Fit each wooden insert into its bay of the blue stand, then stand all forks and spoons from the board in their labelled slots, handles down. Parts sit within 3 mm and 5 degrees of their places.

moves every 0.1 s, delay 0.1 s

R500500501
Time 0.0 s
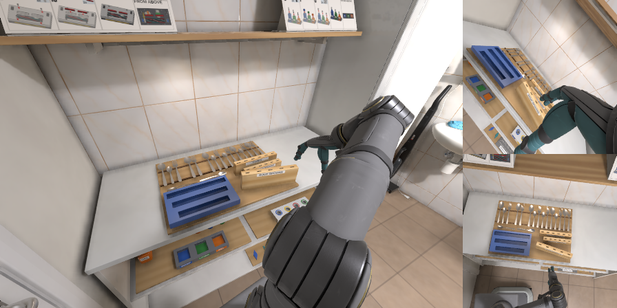C535 R556584354500600500450500587081t513490603i518589604m503590605e521553276 E470535

B499495498
B496483491
B491467483
B487454477
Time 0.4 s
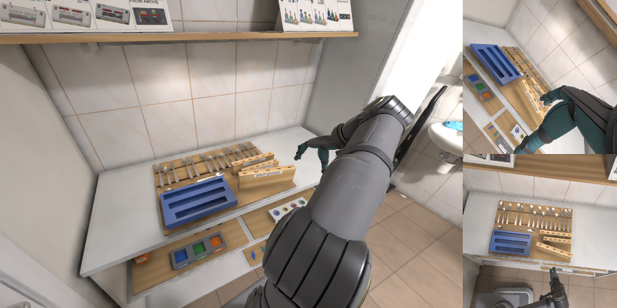C535 R559583354500600500451500587081t513490603i518589604m503590605e522553277 E470535

B486448474
B487450475
B489459479
B492473486
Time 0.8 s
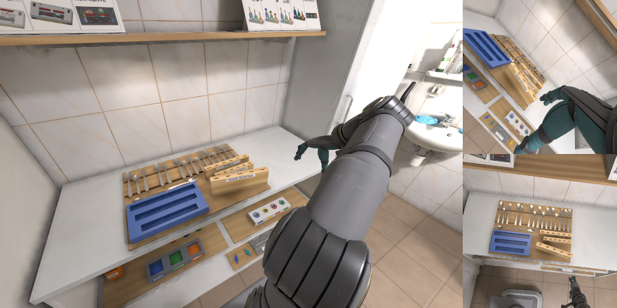C535 R562581354500600500450500587081t513490603i518589604m503590605e523550275 E470535

hold
hold
hold
hold
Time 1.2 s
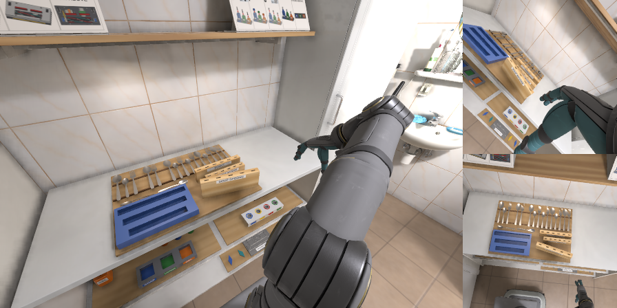C535 R555587352500600500449500586081t513490603i518589604m503590605e521556274 E470535

hold
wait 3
Ri499500500m500492500
Ri497500500m500471494
Ri496500500m501453476
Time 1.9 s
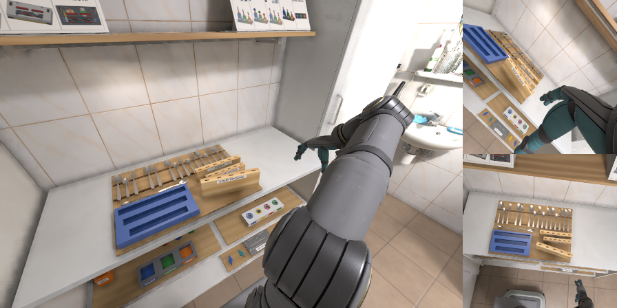C535 R556587353500600500449500586081t513490603i518589604m503588605e521556274 E470535

Ri496500500m502458464
Rm502476467
hold
hold
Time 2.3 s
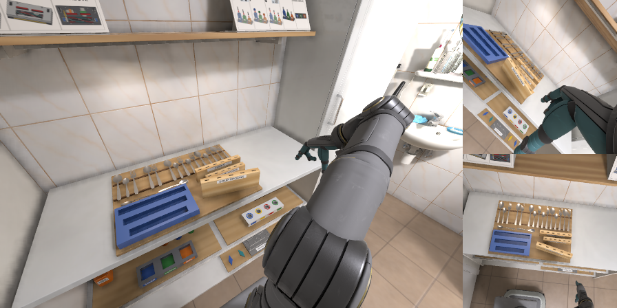C535 R556587353500600500449500586061t513490603i513588604m505539573e521556274 E470535

Rm500499495
R498501503t500503501i500496501
R491505510t500509501i500490501
R481511519t500511501i500488501m500500499
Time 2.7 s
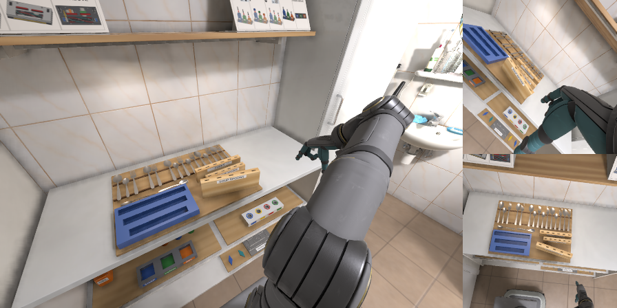C535 R556587353500600500449500586059t513490603i513586605m505536564e521556274 E470535

R470517531t500512500i500491499
R461522541t500511500i500492499
R454526547t500512500i500490500
R451529550500500500500t500503500i500498500
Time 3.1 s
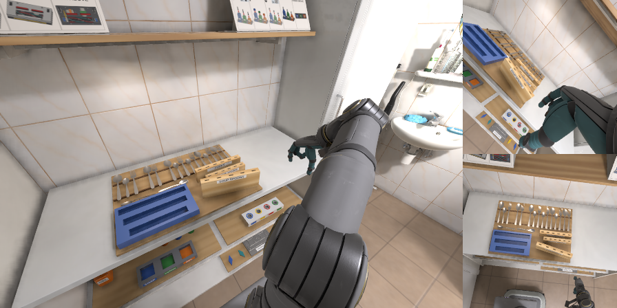C535 R549591360500600500449500586038t513504604i513573605m505536563e521556276 E470535

R450530551t500511499i500489499m500500498
R449531551t500501500i500497500m500500499
R449531551t500503500i500496500m500500501
R449531551t500502500i500497500m500500501
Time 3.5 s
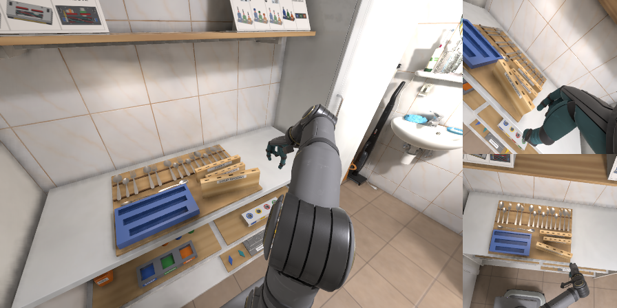C535 R534600375500600499449501586024t513513604i513563605m505536561e521557282 E470535

R449532550t501515498i502485497m500500499
R449532550t500502500i499500500m500501500
R448532550i499504500
R448532550t499495501i499508501m500500501
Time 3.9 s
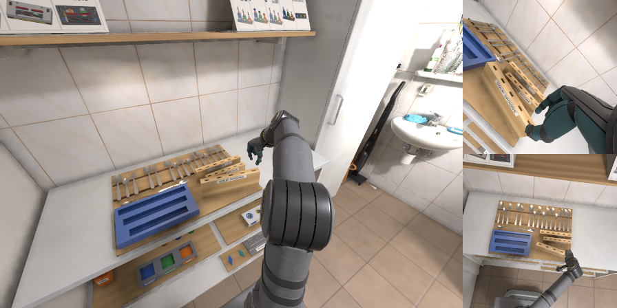C535 R517602392500600499449501586013t513520604i514555604m505536562e519551294 E470535

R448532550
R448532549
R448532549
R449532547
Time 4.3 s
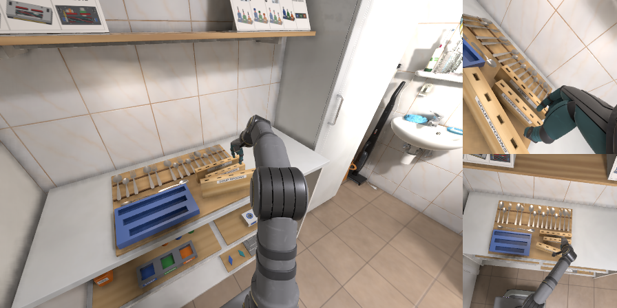C535 R501612407500600499449501586022t513515605i513563605m505537563e516557308 E470535

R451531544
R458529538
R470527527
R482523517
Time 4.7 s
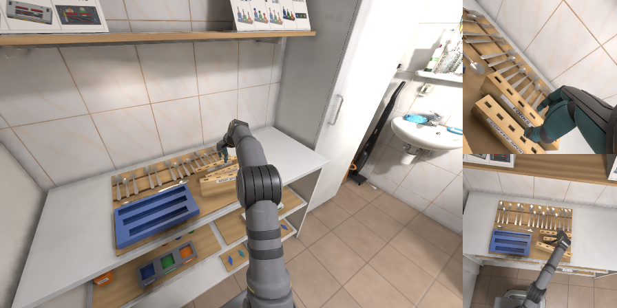C535 R486622420500600499449501586022t513515605i513563605m505537563e511568322 E470535

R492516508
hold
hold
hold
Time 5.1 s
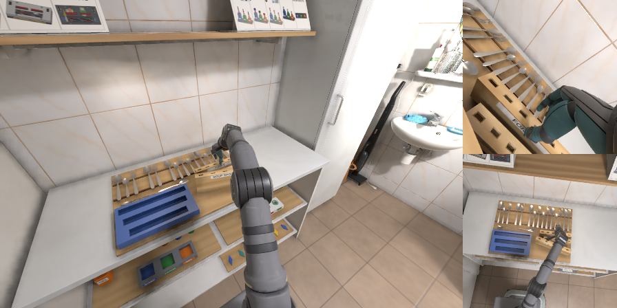C535 R481627424500600500449500586022t513515605i513563605m505537563e508573326 E470535

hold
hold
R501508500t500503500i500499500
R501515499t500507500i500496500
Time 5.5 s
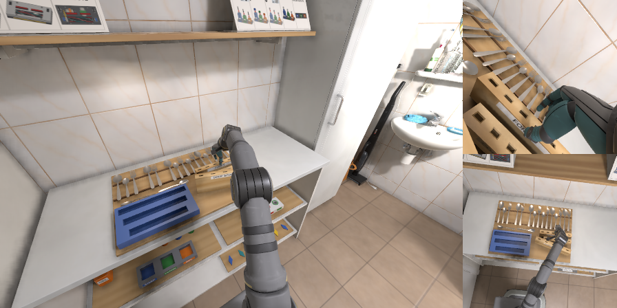C535 R481628424500600500449500586022t513515605i513563605m505537563e508573326 E470535

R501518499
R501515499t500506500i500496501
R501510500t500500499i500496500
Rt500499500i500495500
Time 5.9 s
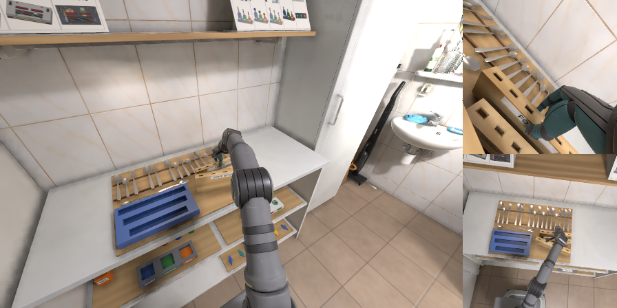C535 R481632424500600500449500586015t513521605i513560605m505537562e509574327 E470535

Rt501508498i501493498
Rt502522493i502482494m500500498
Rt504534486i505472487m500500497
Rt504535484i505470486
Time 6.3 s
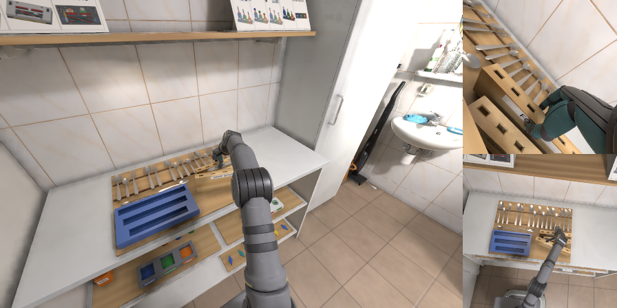C535 R481634424500600500449500586012t513522604i513557605m505537561e509574327 E470535

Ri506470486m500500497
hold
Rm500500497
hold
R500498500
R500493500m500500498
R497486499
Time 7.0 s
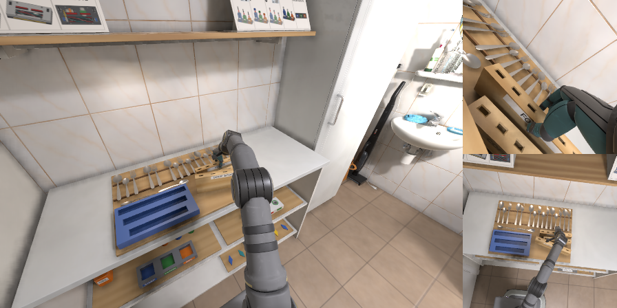C535 R481634424500600500449500586011t513523604i512557605m505537556e509574327 E470535

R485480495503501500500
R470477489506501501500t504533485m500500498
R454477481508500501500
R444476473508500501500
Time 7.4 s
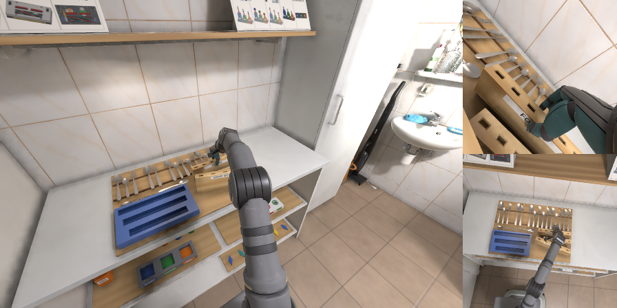C535 R476628422500600503450497587011t513523604i512557605m505537554e507572324 E470535

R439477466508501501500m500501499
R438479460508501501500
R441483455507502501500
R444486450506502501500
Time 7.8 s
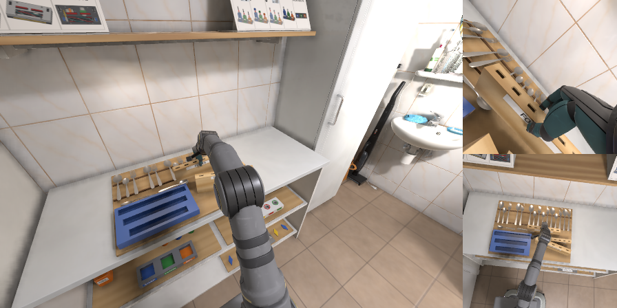C535 R458622413499599512451489586012t513523604i512557605m505538553e501564315 E470535

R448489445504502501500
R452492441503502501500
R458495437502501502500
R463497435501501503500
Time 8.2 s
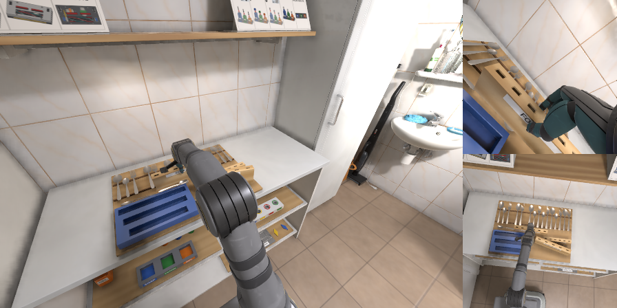C535 R442619396498599516453485587012t513523604i512557605m505538553e495558302 E470535

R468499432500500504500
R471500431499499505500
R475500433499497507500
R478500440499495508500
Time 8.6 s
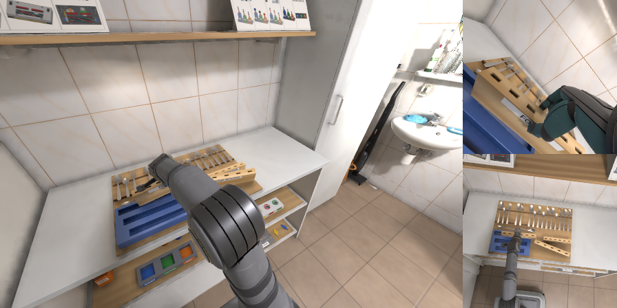C535 R432619376494598517453482587012t511523604i512557605m505538553e495554290 E470535

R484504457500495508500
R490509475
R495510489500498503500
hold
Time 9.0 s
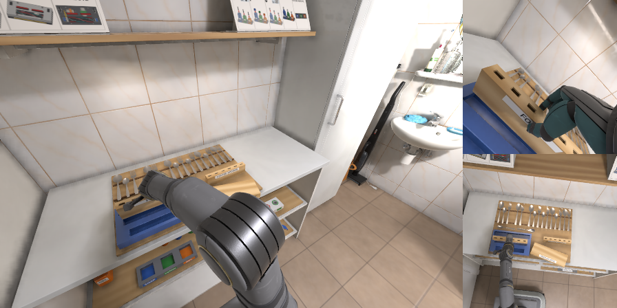C535 R426621363486598517451478584012t512523604i512557605m505538553e500551283 E470535

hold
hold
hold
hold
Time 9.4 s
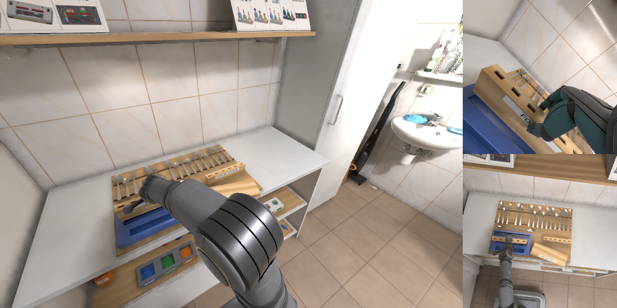C535 R426622362486598517451478584012t512523604i512557605m505538553e499551283 E470535

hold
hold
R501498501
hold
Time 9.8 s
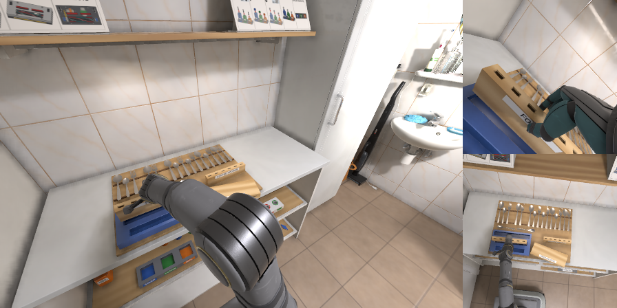C535 R426622362486598517450478584012t512523604i512557605m505538553e499551283 E470535

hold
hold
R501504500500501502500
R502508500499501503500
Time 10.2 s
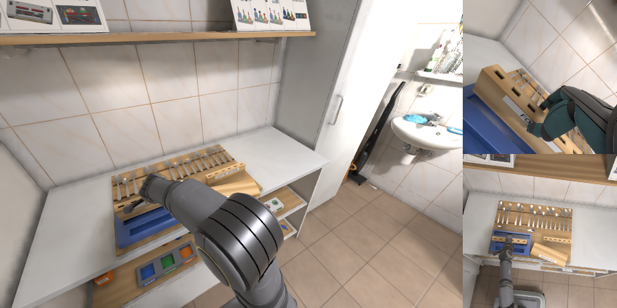C535 R426622362486598517451478584012t512523604i512557605m505538553e500551283 E470535

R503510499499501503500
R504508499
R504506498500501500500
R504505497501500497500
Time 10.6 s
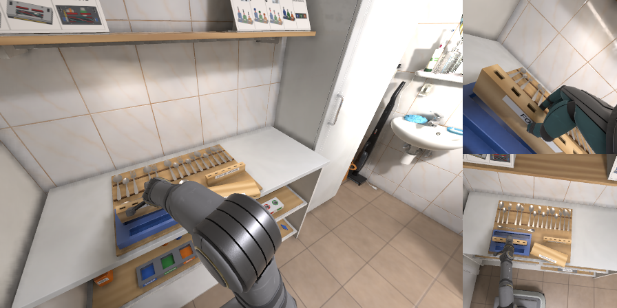C535 R427625362483597516452478585012t512523604i512557605m505538553e499551283 E470535

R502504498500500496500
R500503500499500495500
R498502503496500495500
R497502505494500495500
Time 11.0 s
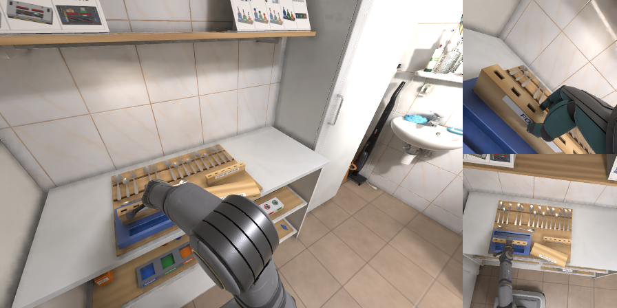C535 R427626361487598516451480585012t512523604i512557605m505538553e498552283 E470535

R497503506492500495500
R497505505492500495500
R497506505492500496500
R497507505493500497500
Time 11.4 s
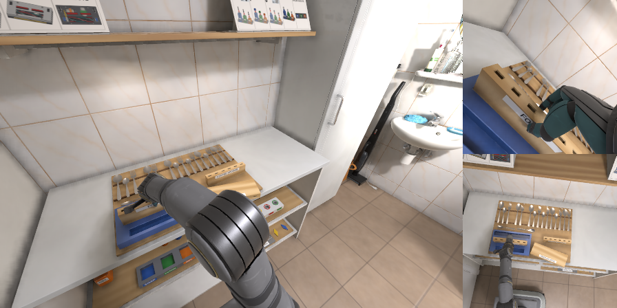C535 R426628363493599509451489586012t512523604i512557605m505538553e496553286 E470535

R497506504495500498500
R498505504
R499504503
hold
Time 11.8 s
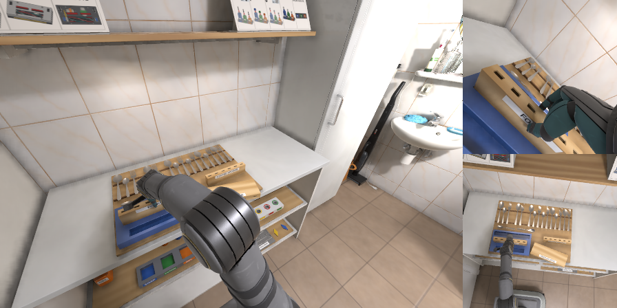C535 R425630364495600503450495587012t512523604i512557605m505538553e494554289 E470535

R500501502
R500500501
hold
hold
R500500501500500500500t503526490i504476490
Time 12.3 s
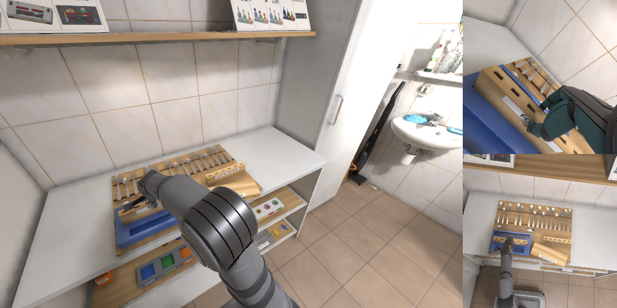C535 R425631364495600503450495587012t512523604i512557605m505538553e493555289 E470535

Rt501509498i502491498
Rt500499500i499500500
Rt500499500i499501500
Rt500498500i499501500
Rt500498500i500502500
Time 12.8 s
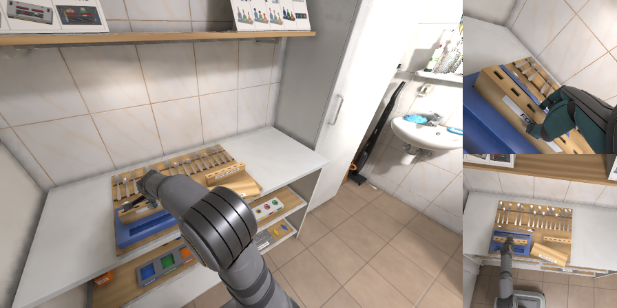C535 R425631364495600503450495587015t512521604i512559605m505538553e493555289 E470535

Rt500493500i500505500m500500501
Rt500494500i500506500m500499505
Rt500496500i500503500m500500505
Ri501500500m500500505
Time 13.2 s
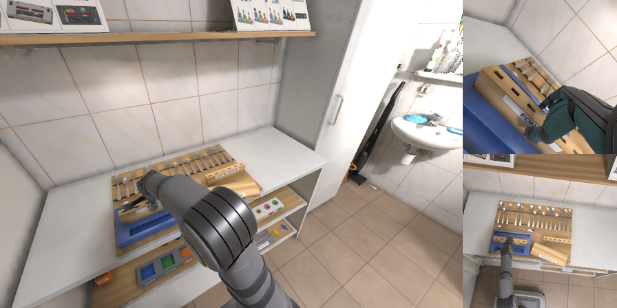C535 R425631364495600503450495587023t512515604i512564605m505537556e493555289 E470535

R501499500t501500500m500500505
R501497500i500499500
R501494500
R500486501t500501500m500500502
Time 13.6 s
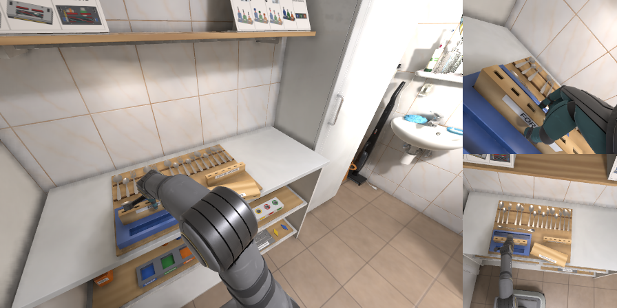C535 R425631364495600503450495587023t513515604i513564605m505537561e493555289 E470535

R502479502m500500501
R512476511
R525478522500500499500
R539484534
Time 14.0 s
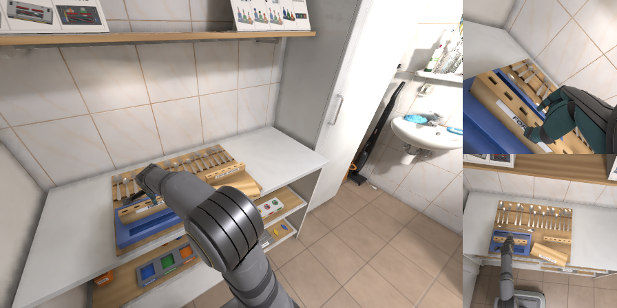C535 R427625365495600503450495587022t513516604i512564605m505537562e495554289 E470535

R548490542
R553496545500500499500
R555500547501501499500
R555505547
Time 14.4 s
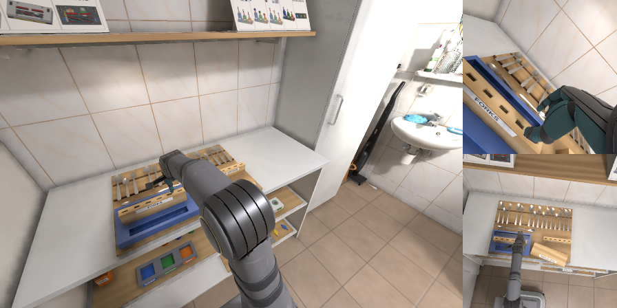C535 R440622377496600503450495587022t513516604i512564605m505537562e499553292 E470535

R556508547502501499500
R557511547
R557512546502500500500
R558512545503500500500
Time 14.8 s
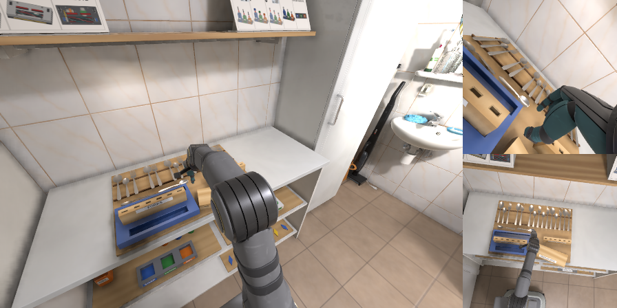C535 R457624392497600505451495587022t513516604i512564605m505537562e502554298 E470535

R558511545503500501500
R559510544503499501500
R558509543503499502500
R556507540503499502500
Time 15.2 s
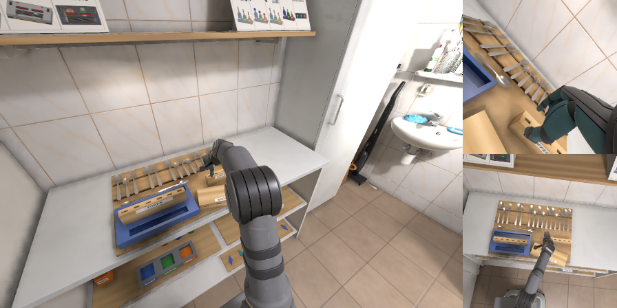C535 R475628405497600507451492587022t513516604i512564605m505537562e506558307 E470535

R551506536503499502500
R538509526
R523512516
R511511508
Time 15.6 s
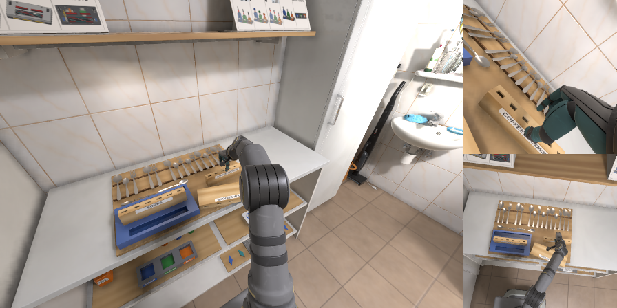C535 R489630416495599509450489586022t513516604i512564605m505537562e513562315 E470535

hold
R501503501
hold
hold
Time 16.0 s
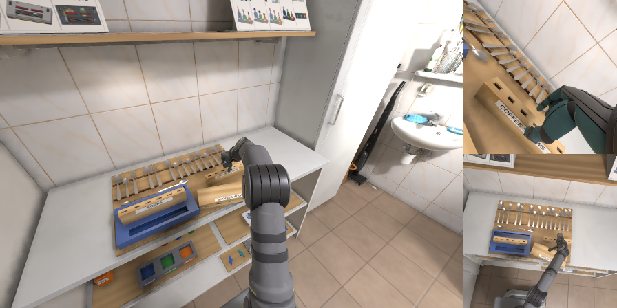C535 R491633417494599510450489586022t513516604i512564605m505537562e514564318 E470535

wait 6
R498509500t500504500i500495500
R497518500
R497521501t500504500i500494500
R499518501t500504500i500494500
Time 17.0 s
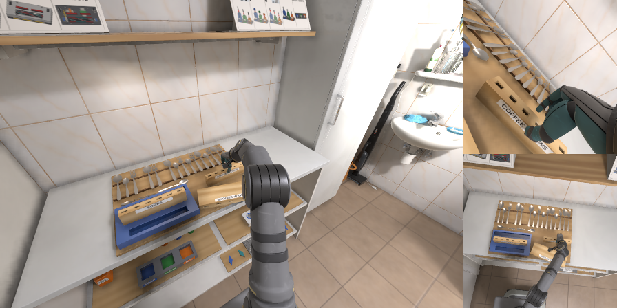C535 R491635417495599510450489586018t513518604i513560605m505537562e514564318 E470535

Rt500504500i500494500
Rt500504499i501494498
Rt501517495i503482494m500500498
Rt503529489i505471487m500500497
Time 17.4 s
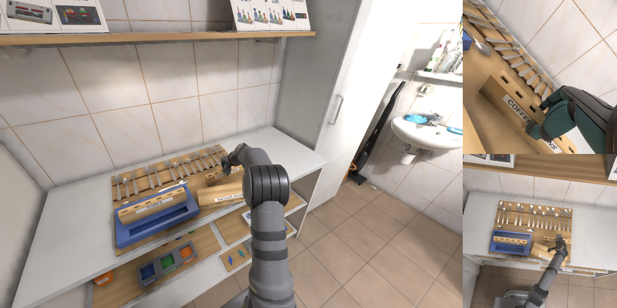C535 R490639417494599510450489586014t513520605i512557606m505537562e515566320 E470535

R500501500t504532486i506468484
Rt504532486i506467484m500500497
Rm500500497
hold
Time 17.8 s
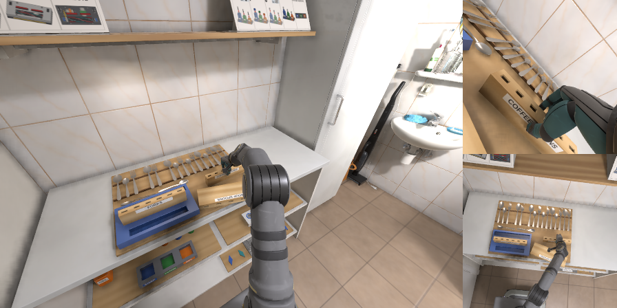C535 R490639417495599510450489586012t513522604i513556605m505537559e515566320 E470535

Rm500500497
hold
R500500500
R500494500m500500498
R498486499
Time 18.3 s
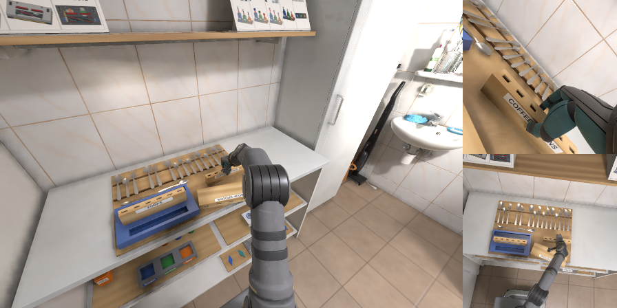C535 R490639417495599510450489586011t513523604i512556605m505537555e515566320 E470535

R489476494500503500500
R478467487500505501500t503531486m500501499
R466462478499508501500
R458458470499509501500
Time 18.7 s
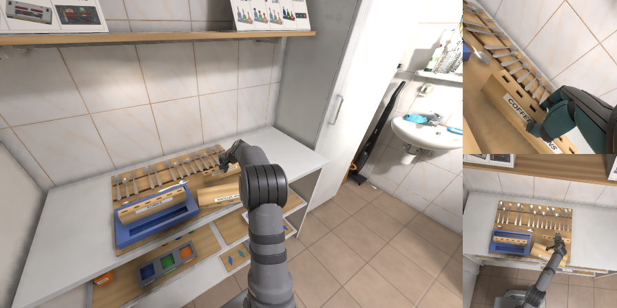C535 R487632415495599510452489587012t513522604i512556605m505537553e513563317 E470535

R454458463499510501500
R452460458499509502500
R454464453499508503500
R455468449499506504500
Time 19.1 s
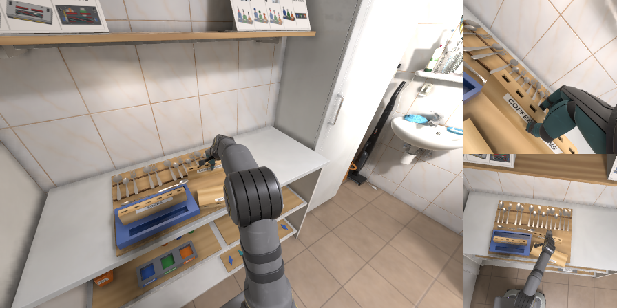C535 R473620404494599509461489592012t513522604i512556605m505538553e506557305 E470535

R457473444500504504500
R459479441501502504500
R461486437501499505500
R463493436502497505500
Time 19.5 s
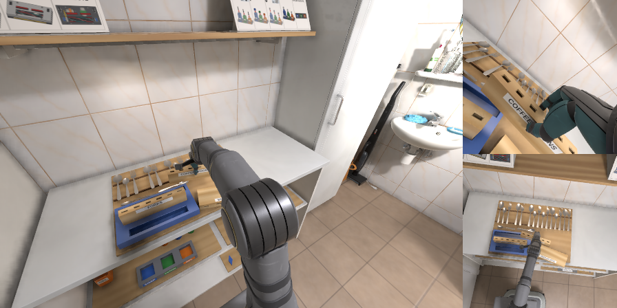C535 R459612387491599510466487593012t513522604i512556605m505538553e506551291 E470535

R465501435504495505500
R465508435505493505500
R463516437507491504500
R461523442509490503500
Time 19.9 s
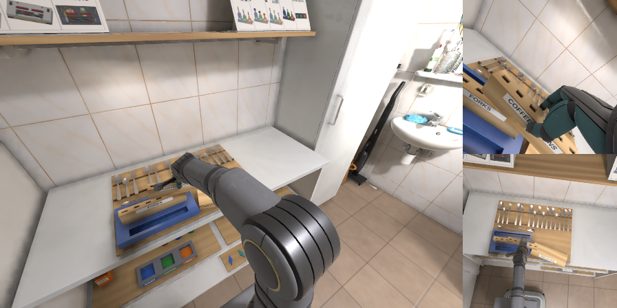C535 R448613367485598514462481590012t513522604i512556605m505538553e514549281 E470535

R459529452510491501500
R459532463510492501500
R468532476507494501500
R479528487505496501500
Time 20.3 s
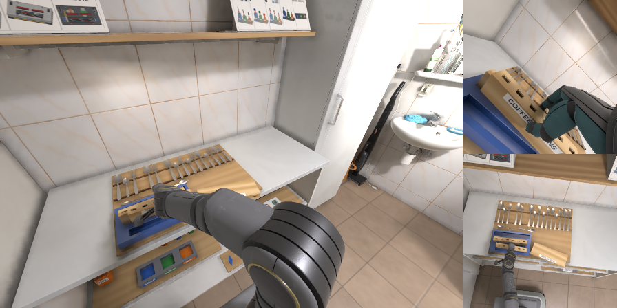C535 R438629352483596523454472584012t513522604i512556605m505538553e516556276 E470535

R490518495
R496510499501499501500
hold
hold
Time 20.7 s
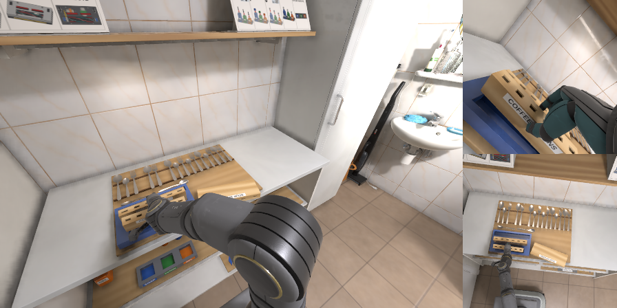C535 R432627351482595525452469582012t513522604i512556605m505538553e510549280 E470535

hold
hold
R501504501499499500500
R501508502499498500500t502531486
R503510501
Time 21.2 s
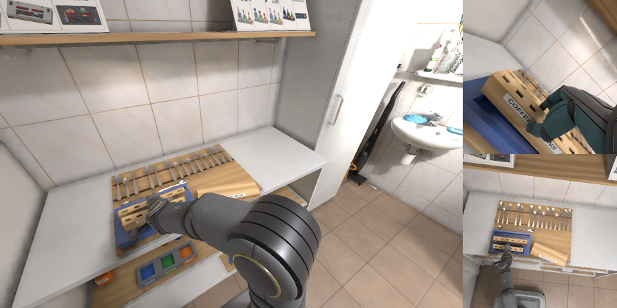C535 R432628351481595525452469582012t513522604i512556605m505538553e510549281 E470535

R504509500
R505507499500499499500
R505505498501500497500
R503504499500500496500
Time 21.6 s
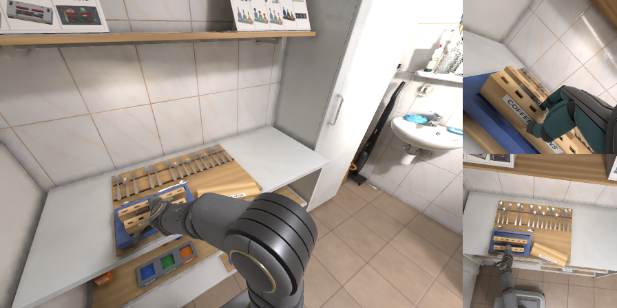C535 R433631351481595524451469582012t513522604i512556605m505538553e509549281 E470535

R500503500498500495500
R499503502495500495500
R498503503493500495500
R498504503492500495500
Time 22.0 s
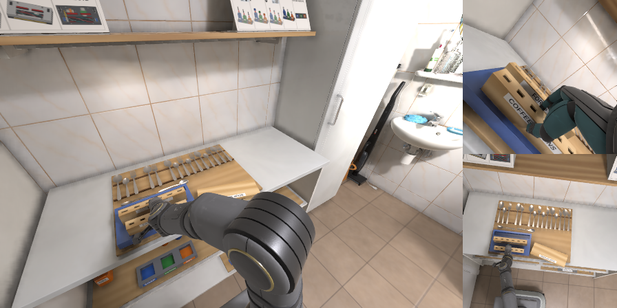C535 R433632351485596523450473582012t513522604i512556605m505538553e508549282 E470535

R497505503492500496500
R497507503494499496500
R498507503495499497500
R498507503
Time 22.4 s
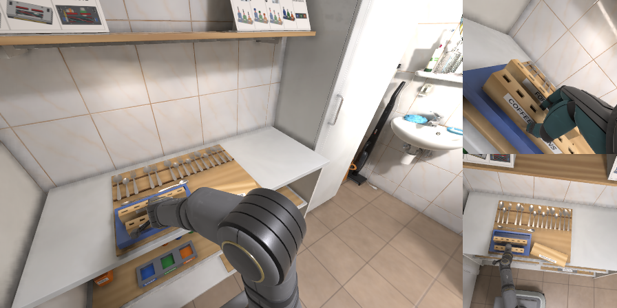C535 R433633351490598515449482584012t513522604i512556605m505538553e506550284 E470535

R499506503
R499505502
hold
hold
